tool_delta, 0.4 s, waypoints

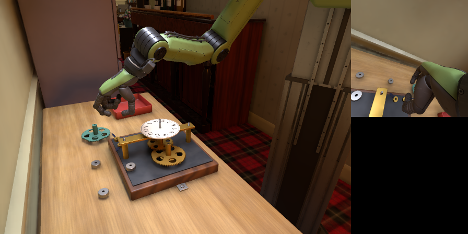R -163 296 594, 0 100 0, -100 0 -4, 16, tips 17 25 107, 17 68 108, 6 43 74, -10 40 66. Base. Camera 430, 0 44 90, 100 -1 0

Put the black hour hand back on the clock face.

R498501604501500483501t500500499i500500500m500500499r500500500 B500500500
